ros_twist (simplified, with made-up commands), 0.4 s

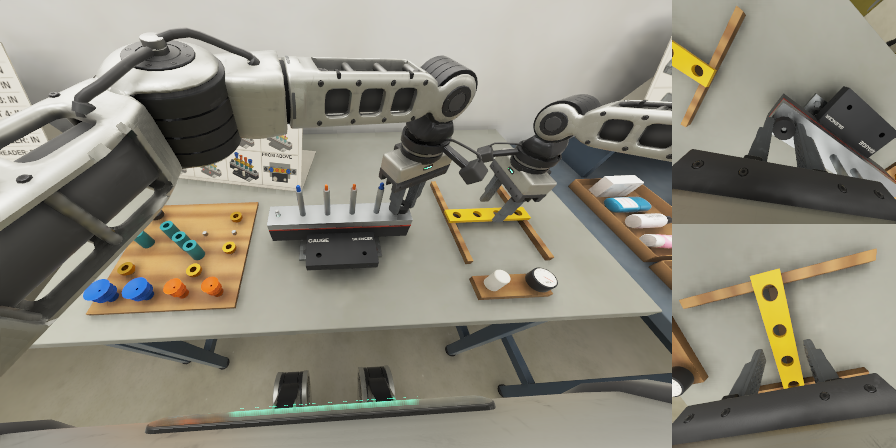R 447 -387 38, 0 0 -100, 100 0 0, 54. L 413 -153 97, 0 0 -100, -40 91 0, 29. Base. Head -3 52. Camera 115 -4 425, 61 -3 -79, -5 -100 0

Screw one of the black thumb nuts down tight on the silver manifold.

right_twist: {linear: {x: 0.000, y: 0.000, z: 0.000}, angular: {x: 0.00, y: 0.00, z: 0.00}}
right_gripper: {position: 0.054}
left_twist: {linear: {x: 0.000, y: 0.000, z: 0.000}, angular: {x: 0.00, y: 0.00, z: -2.05}}
left_gripper: {position: 0.018}
cmd_vel: {linear: {x: 0.000, y: 0.000}, angular: {z: 0.000}}
head: {pan: 0.00, tilt: 0.00}
